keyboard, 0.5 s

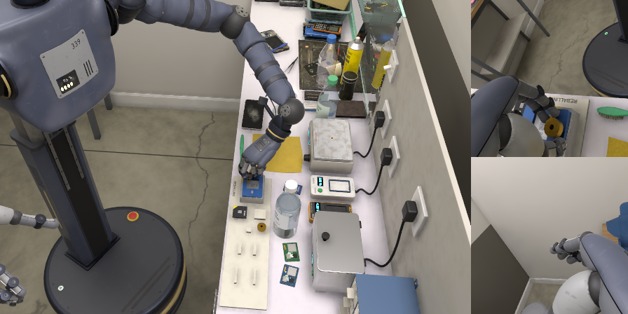R -290 597 350, 83 54 -13, -13 -3 -99, 96, tips 15 -12 123, 21 106 124, 4 106 125, -13 107 122, -28 104 102. L 59 1037 894, 0 100 1, 82 0 57, 26, tips 15 -26 125, 24 -68 125, 7 -67 125, -10 -41 63, -22 -40 56. Base. Camera 1097, 0 74 68, 100 -1 0

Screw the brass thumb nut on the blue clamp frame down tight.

L> q46 x1 ring 0 1 2 little 0 0 1
